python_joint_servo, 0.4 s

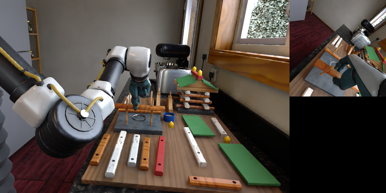R joints 9 43 112 51 -75 -6, 476 -359 119, 5 0 -100, 93 37 5, 18, tips 14 30 124, 24 63 125, 7 64 126, -10 43 56, -21 39 54. Torso joints 460. Base. Camera -171 -662 366, 89 36 -28, 40 -92 6
arm.servo_j([0.162, 0.756, 1.960, 0.884, -1.316, -0.097])
arm.gripper.move(0.018)
arm.move_thumb(0.014, 0.030, 0.124)
arm.move_index(0.024, 0.063, 0.125)
arm.move_middle(0.007, 0.064, 0.126)
arm.move_ring(-0.010, 0.043, 0.056)
arm.move_little(-0.021, 0.039, 0.054)
torso.move(0.460)
base.move(0.000, 0.000, 0.000)

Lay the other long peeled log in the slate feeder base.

arm.servo_j([0.112, 0.656, 1.864, 0.808, -1.230, -0.204])
arm.gripper.move(0.004)
arm.move_thumb(0.015, 0.052, 0.116)
arm.move_index(0.022, 0.053, 0.121)
arm.move_middle(0.005, 0.052, 0.121)
arm.move_ring(-0.010, 0.042, 0.056)
arm.move_little(-0.020, 0.039, 0.054)
base.move(0.000, 0.000, 0.001)
